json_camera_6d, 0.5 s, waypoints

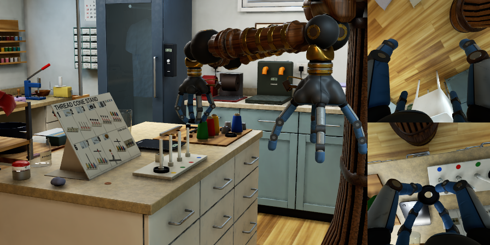R 46 -15 2139, 1 98 18, -97 5 -24, 53, tips 0 -37 176, 36 0 176, 0 35 176, -36 0 176. L 334 59 1294, 0 99 17, 18 -17 97, 195, tips 0 110 179, 110 0 179, 0 -110 179, -110 0 179. Base. Camera 1376, 0 -99 -17
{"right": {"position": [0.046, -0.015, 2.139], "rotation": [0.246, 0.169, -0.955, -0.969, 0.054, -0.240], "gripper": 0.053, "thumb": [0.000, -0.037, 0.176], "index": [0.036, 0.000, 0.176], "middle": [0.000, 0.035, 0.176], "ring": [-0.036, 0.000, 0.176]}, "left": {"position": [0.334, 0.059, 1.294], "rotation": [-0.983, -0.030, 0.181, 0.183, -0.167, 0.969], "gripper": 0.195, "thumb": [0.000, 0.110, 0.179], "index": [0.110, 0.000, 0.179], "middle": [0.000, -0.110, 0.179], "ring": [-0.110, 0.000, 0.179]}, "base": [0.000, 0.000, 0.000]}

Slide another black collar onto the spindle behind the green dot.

{"right": {"position": [-0.039, -0.004, 1.960], "rotation": [0.141, 0.165, -0.976, -0.990, 0.022, -0.139], "gripper": 0.038, "thumb": [0.000, -0.031, 0.174], "index": [0.024, 0.001, 0.172], "middle": [0.000, 0.026, 0.172], "ring": [-0.025, 0.000, 0.172]}, "left": {"position": [0.334, 0.059, 1.294], "rotation": [-0.983, -0.031, 0.180, 0.183, -0.167, 0.969], "gripper": 0.195, "thumb": [0.000, 0.110, 0.179], "index": [0.110, 0.000, 0.179], "middle": [0.000, -0.110, 0.179], "ring": [-0.110, 0.000, 0.179]}, "base": [0.000, 0.000, 0.000]}
